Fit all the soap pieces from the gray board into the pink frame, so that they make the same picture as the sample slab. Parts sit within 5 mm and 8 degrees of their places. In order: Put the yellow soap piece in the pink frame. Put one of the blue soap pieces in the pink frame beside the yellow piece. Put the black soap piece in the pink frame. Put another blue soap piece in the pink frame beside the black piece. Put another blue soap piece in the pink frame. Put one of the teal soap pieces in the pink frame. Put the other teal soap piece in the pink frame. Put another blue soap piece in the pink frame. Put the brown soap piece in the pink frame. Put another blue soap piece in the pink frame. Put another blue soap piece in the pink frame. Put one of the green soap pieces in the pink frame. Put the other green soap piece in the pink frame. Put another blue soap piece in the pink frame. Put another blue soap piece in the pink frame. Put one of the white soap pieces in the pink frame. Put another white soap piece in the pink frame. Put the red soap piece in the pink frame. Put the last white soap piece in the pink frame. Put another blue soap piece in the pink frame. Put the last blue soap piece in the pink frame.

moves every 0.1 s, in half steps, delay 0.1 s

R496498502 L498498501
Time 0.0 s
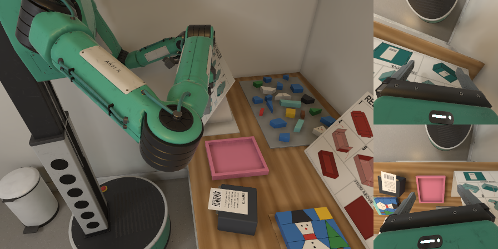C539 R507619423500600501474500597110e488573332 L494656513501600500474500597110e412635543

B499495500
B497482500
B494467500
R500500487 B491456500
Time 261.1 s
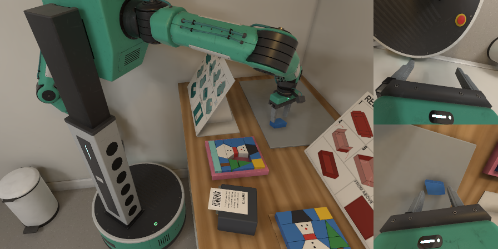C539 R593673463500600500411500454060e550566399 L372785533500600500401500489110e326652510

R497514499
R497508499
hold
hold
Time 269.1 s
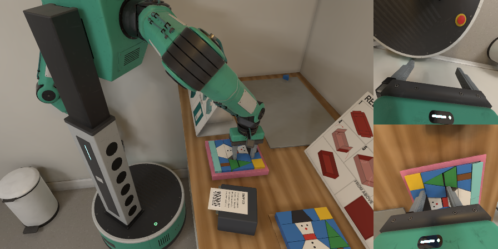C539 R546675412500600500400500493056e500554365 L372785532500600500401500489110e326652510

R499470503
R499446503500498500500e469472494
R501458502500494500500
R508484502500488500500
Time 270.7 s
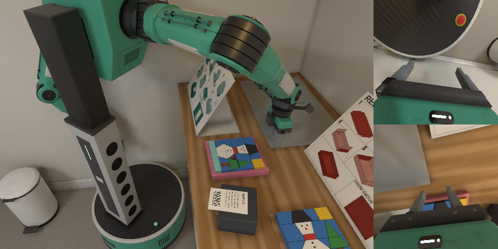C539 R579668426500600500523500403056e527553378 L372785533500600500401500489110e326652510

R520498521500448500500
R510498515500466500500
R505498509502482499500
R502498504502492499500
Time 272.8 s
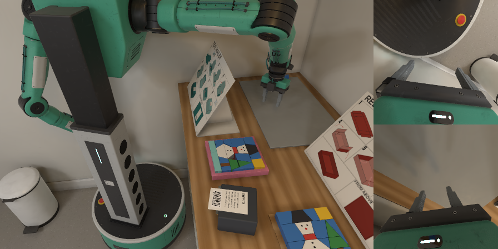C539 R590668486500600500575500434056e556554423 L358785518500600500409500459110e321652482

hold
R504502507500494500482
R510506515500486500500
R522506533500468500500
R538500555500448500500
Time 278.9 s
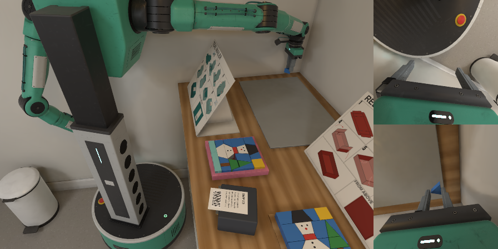C539 R633665561500600500494500600028e572577499 L358785518500600500409500459110e321652482

R467470445500514500500
R452474419501520502500
R440488400501524502500
R437496393500524500500
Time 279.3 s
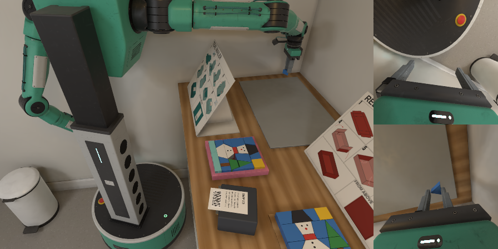C539 R625661545500600500508500600028e574569475 L358785518500600500409500459110e321652482

R438498395500524500500
R437498398501526502500
R436498400499526503500
R442498413499522503500e475484414
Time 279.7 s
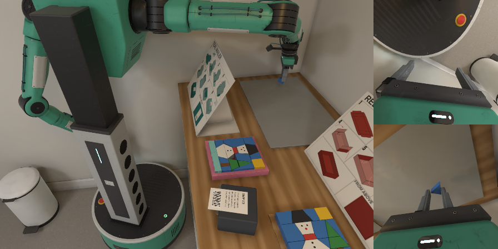C539 R613661526500600501524499597028e571565456 L358785518500600500409500459110e321652482

R452498430500518500500e477490431
R467506454500512500500e486496456
R479514473
R488520486498504501500
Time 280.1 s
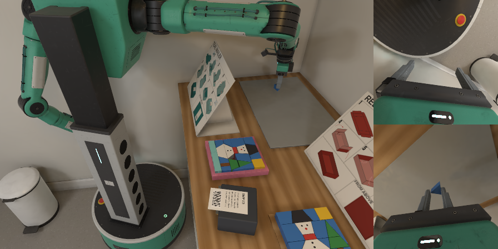C539 R604663512500600501535499594028e566562440 L358785518500600500409500459110e321652482

R492516493
R495506498
R496500497
hold
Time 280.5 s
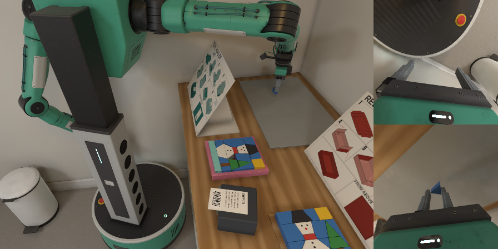C539 R603665511500600500536500593028e566562441 L358785518500600500409500459110e321652482

hold
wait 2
R500498500
hold
hold
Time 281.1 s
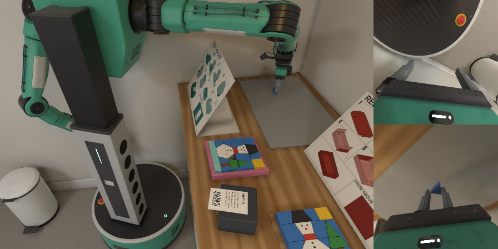C539 R603665511500600500536500593028e566562441 L358785518500600500409500459110e321652482

hold
B500500496
B500500483
B499500466
B499501451
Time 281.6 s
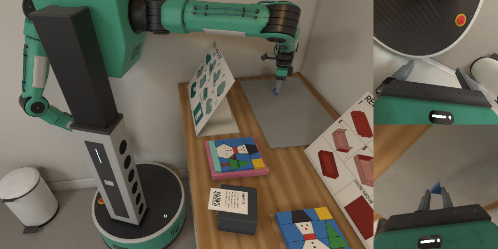C539 R604665505500600499539501592028e564562433 L359785520500600500408500462110e321652487

B499501441
R496496497502500499500 B499501437
B499500440
R498498501 B500500450
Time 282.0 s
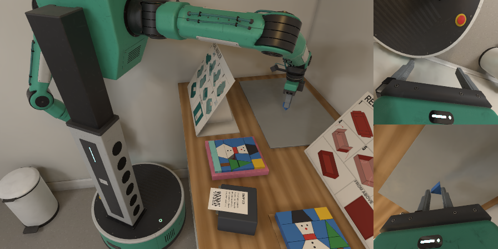C539 R605665469500600500555500584028e552562405 L367785528500600500402500479110e323652502

B500500463
B499501480
hold
hold
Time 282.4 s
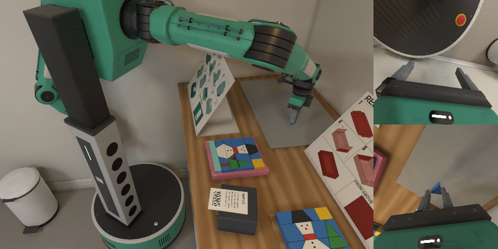C539 R603666452500600501562500578028e547562395 L371785532500600500401500488110e324652508

hold
hold
hold
hold
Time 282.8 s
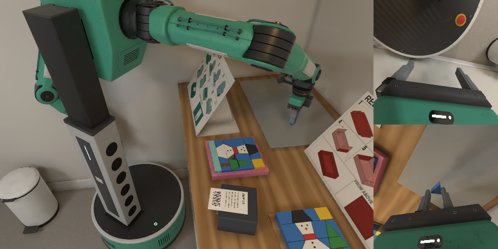C539 R603666452500600500562500578028e547562395 L371785532500600500401500488110e324652508

R491496496500502500500
R481496490500506500500
R460498476500514500500
R438498460500520500500
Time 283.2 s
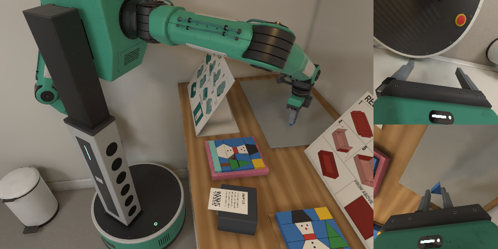C539 R601665450500600500565500576028e544561393 L371785531500600500401500488110e324652508

R416498440500528500500e441476443
R401498424500536500500e425474436
R395496417500540500500e413470433
R393496418500540500500e409466439
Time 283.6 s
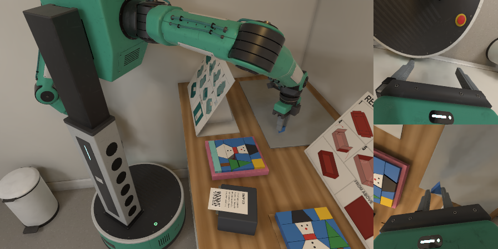C539 R582666436500600500580500559028e528555379 L371785531500600500401500488110e324652508

R394498423500538500500e409466448
R392500428500538500500e409468456
R386500434501538502500e408468463
R383498442501538502500e406466468
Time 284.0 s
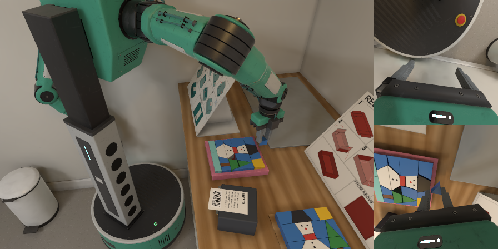C539 R562666422501600500593499537028e513550371 L371785531500600500401500488110e324652508

R397498459500532500500e426468480
R414500475500526500500e460460496
R442500488498518501500e496458509
R465504494498510501500e514470513
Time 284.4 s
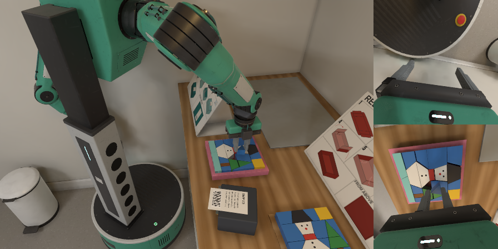C539 R540666412501600501599499513028e498542367 L371785531500600500401500488110e324652508

R481508499501506502500e514486509
R491512500
R496506500
hold
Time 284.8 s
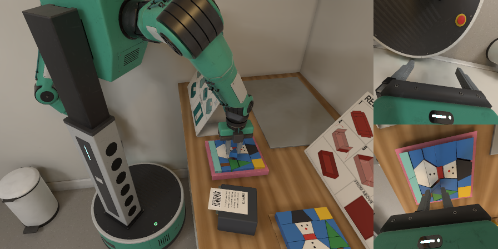C539 R535668411500600501600500508028e500538368 L371785531500600500401500488110e324652508

R498498501
hold
hold
R499502503
R498506505499498498500
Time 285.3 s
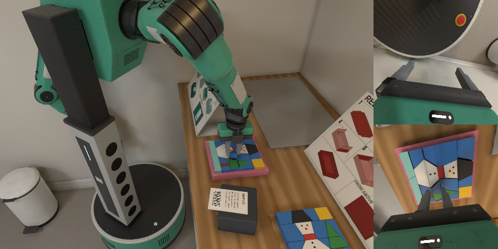C539 R535668411500600501600500508028e500539368 L371785531500600500401500488110e324652508

R498508505
R497510504
R498516501
R499520503
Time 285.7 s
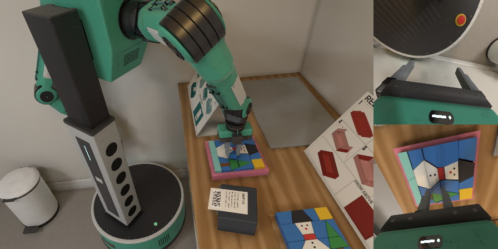C539 R535671411501600500600499509028e501541368 L371785531500600500401500488110e324652508

R498518501
R500514500
R500508500
hold
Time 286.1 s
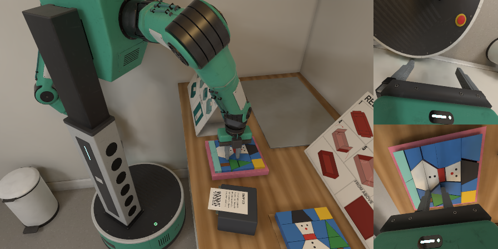C539 R535675411501600501600499509028e503544368 L371785531500600500401500488110e324652508

hold
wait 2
R499500503
hold
R498498501
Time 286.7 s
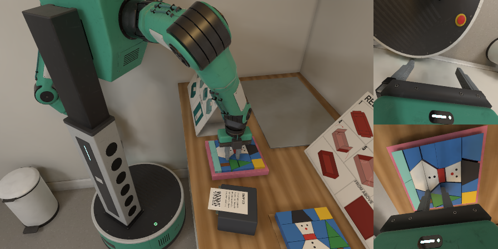C539 R535675411500600501600499509028e503544368 L371785531500600500401500488110e324652508

hold
hold
R499498503500500500510
R499498503500500500506
hold
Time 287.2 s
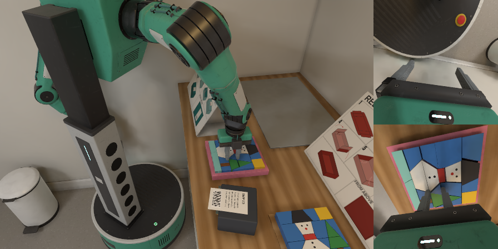C539 R535675411500600501600499509034e504544368 L371785531500600500401500488110e324652508

hold
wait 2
R498486501
R498470501
R499452503e478466501
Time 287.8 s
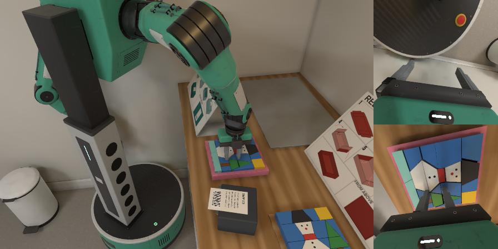C539 R535674411500600501600500509034e503543368 L371785531500600500401500488110e324652508

R503440501e488444511
R506430499e496424522
R511426499e485428524
R514424501e470440516
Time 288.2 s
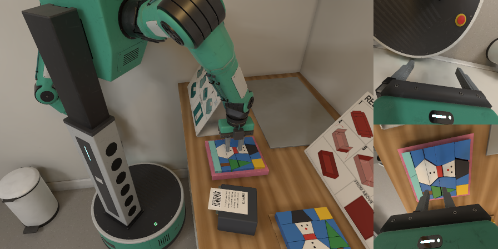C539 R536660411500600501600499509034e499527372 L371785531500600500401500488110e324652508

R513428500e465452512
R512438498e469462510
R512454498e476476506
R509470500e484488504
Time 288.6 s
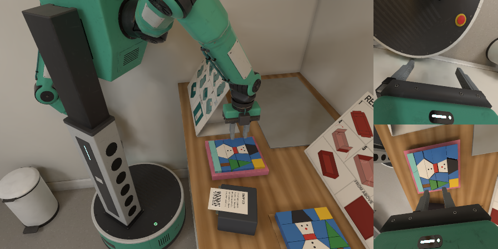C539 R539646410501600501600499509034e492518374 L371785531500600500401500488110e325652508

R506482499
hold
hold
hold
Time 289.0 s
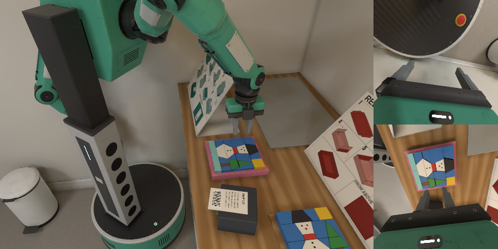C539 R541643410500600501600499509034e491517374 L371785531500600500401500488110e324652508

hold
hold
hold
hold
